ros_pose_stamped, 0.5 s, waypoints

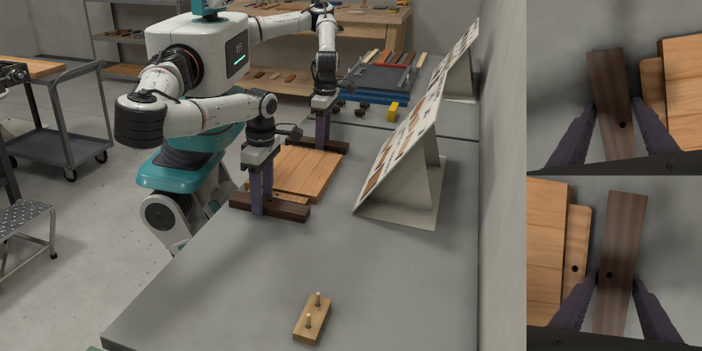R 282 -279 17, 1 0 -100, -16 -99 0, 54. L 378 109 17, 0 -1 -100, -16 -99 1, 54. Base. Camera 526 -1180 602, -23 85 -48, 97 25 -2
right_pose: {position: {x: 0.2820, y: -0.2794, z: 0.0173}, orientation: {x: 0.997, y: -0.079, z: 0.003, w: 0.001}}
right_gripper: {position: 0.0545}
left_pose: {position: {x: 0.3775, y: 0.1092, z: 0.0170}, orientation: {x: 0.997, y: -0.080, z: 0.000, w: 0.003}}
left_gripper: {position: 0.0545}
base: {forward: 0.0000, left: 0.0000, turn_left: 0.000}

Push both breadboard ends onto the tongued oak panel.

right_pose: {position: {x: 0.2937, y: -0.2835, z: 0.0273}, orientation: {x: 0.992, y: -0.078, z: 0.012, w: -0.099}}
left_pose: {position: {x: 0.3661, y: 0.1138, z: 0.0281}, orientation: {x: 0.991, y: -0.079, z: -0.008, w: 0.103}}
